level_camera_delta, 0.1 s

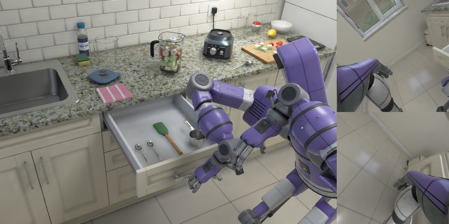R 192 966 879, 16 93 33, -92 27 -29, 96, tips 15 -12 123, 21 106 124, 4 106 125, -13 107 122. L 270 658 715, 0 100 0, 89 0 46, 96, tips 15 12 123, 21 -106 124, 4 -106 125, -13 -107 122. Camera 1762, 2 57 82, 100 -4 0

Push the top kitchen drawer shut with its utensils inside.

R499504502500500500500t500500500i500500500r500500500 L500500500
